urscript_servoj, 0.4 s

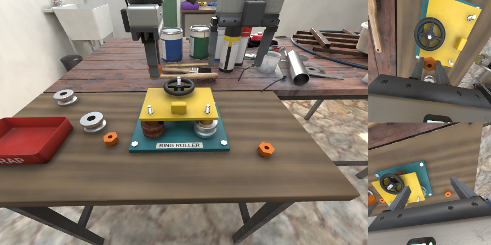R joints 116 25 -92 76 -69 104 -128, 484 -121 963, 0 0 -100, 2 -100 0, 101. L joints 136 12 -126 78 -41 83 139, 467 67 951, 0 0 -100, -100 -3 0, 29. Torso joints 221. Base. Head 0 43. Camera 123 0 1099, 73 0 -68, 0 -100 0
servoj([2.0197, 0.4403, -1.6076, 1.3231, -1.2091, 1.8140, -2.2369]) # right
rq_move(20) # right
servoj([2.3796, 0.2163, -2.1944, 1.3554, -0.7156, 1.4462, 2.4238]) # left
rq_move(189) # left
set_torso([0.221])
set_base([0.000, 0.000, 0.0000])
set_head([-0.0008, 0.7520])

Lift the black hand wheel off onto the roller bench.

servoj([2.0211, 0.1799, -1.6098, 1.1514, -1.1785, 1.7836, -2.1507]) # right
servoj([2.3896, 0.4732, -2.2538, 1.6450, -0.8616, 1.3512, 2.4749]) # left
rq_move(255) # left
set_base([0.000, 0.000, 0.0003])
